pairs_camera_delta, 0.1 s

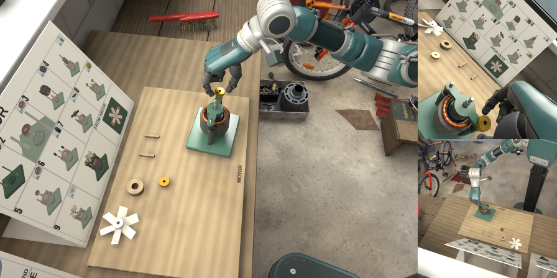R 28 -121 788, -2 57 82, -100 6 -7, 17, tips 10 25 124, 20 69 125, 7 45 70, -10 42 61, -22 41 56. Camera 721, 3 -56 -83

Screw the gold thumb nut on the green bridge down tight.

position x=+0 y=+0 z=+0 grip=-10 thumb thumb_x=-12 thumb_y=+8 thumb_z=+0 index index_x=+11 index_y=-8 index_z=+0 middle middle_x=+0 middle_y=+0 middle_z=-1 ring ring_x=+0 ring_y=+0 ring_z=+0 little little_x=+0 little_y=+0 little_z=-1
